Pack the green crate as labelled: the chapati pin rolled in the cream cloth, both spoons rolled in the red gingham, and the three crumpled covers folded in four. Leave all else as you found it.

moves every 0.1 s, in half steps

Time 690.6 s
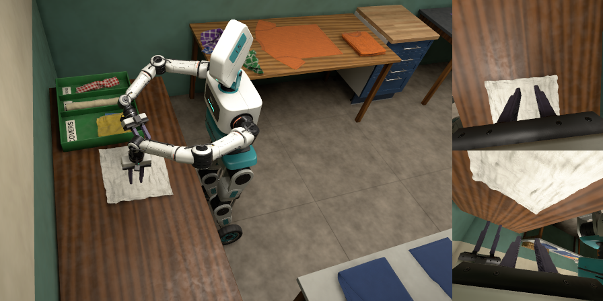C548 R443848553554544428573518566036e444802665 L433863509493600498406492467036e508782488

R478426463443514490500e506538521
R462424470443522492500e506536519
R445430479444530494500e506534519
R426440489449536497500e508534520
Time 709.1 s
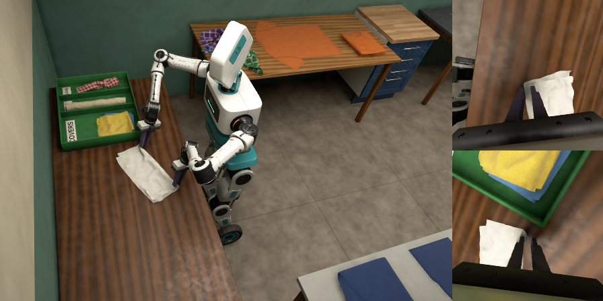C548 R427899600478596482574528561022e447801680 L481899535477596482426470440022e512800483

R505500503506500494500 L503498503506500492500
R506500505506500494500 L506500505506500492500
R506498506506500492500 L507500504508500491500
R509494508507500489500 L510494505507500489500
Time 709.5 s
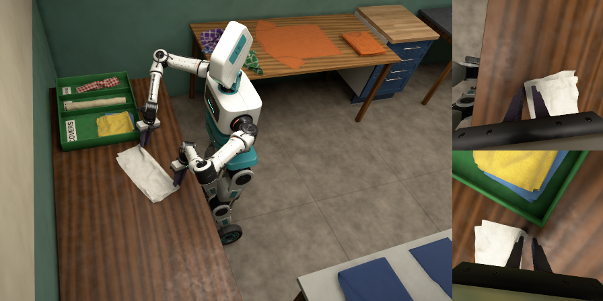C548 R428899602484598487576521562022e446800678 L482899536483598487424479438022e514798481

R511480509509500489500 L511480509507500489500
R511462509510500491500 L512464511510500491500
R503442503508500491500e498462494 L503442503508500491500e521460487
R492434494506500492497 L492430494506500492508e522454489
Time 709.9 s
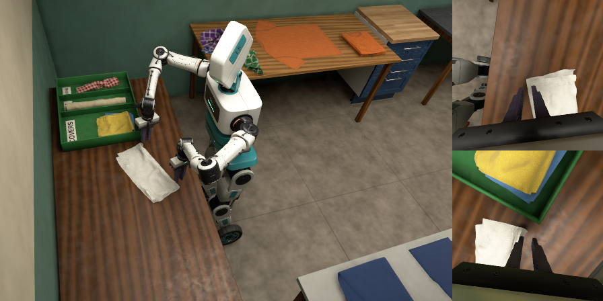C548 R430889603491599493577512563022e446795677 L483889537490599493423488437022e517793479

R466462479505500494497 L474448485504500493500e518466490
R444496467505500494500 L458472477505500494516e511482495
R434512462505500494500 L450482473505500494500e504490499
R431514460503500497497 L449482472505500494508e499494502
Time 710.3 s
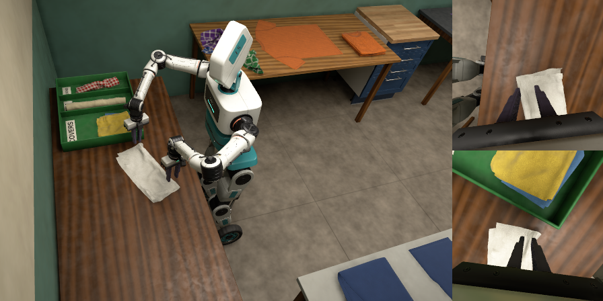C548 R418887596496600496577505564016e444794667 L474882532495600496423494437046e520788478

R432514462503500497500 L450482473503500495500
R432512462505502496500 L450482473503500495508
R431512460503502497500 L450482473505500494500
R436512463503500497500 L454484474505500496500
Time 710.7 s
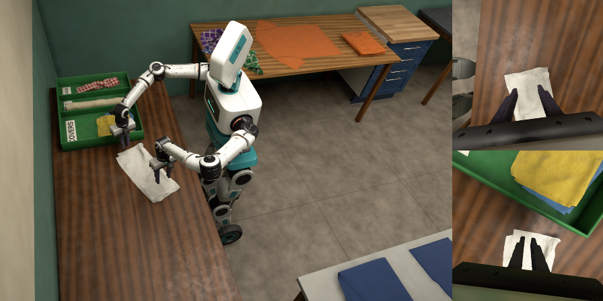C548 R403890587501600500578500563016e443801649 L463877526499600500422499437054e518787479

R460508479 L473490485
R486502494501500502497
hold
L500500500
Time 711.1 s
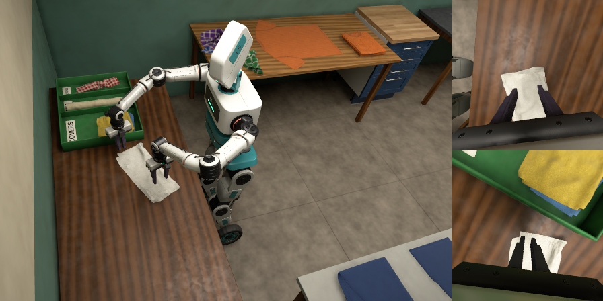C548 R400890585501600500577499563016e445804641 L461877525500600500422500437054e517788480

hold
hold
hold
hold
R496518501500500500496
